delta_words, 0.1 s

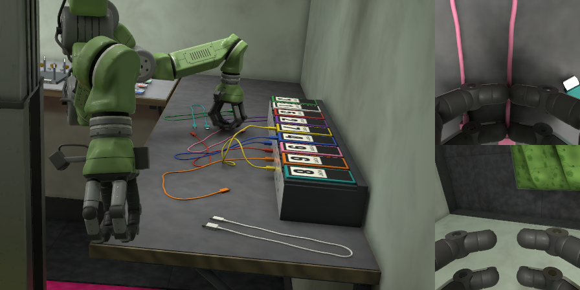R -114 394 716, 12 91 -39, 10 38 92, 15, tips 18 -16 130, 18 16 130, -18 15 130, -18 -16 130. L 69 512 1726, 0 100 0, -87 0 49, 0, tips 18 8 131, 18 -6 131, -18 -8 130, -18 8 130. Base. Camera 523, 3 31 95, 100 -8 0

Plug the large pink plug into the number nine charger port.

R right 0 close 1t500500501i500500501m500500500r500500500 L up 11 tipaway 0t500496498i500506497m500505497r500495497
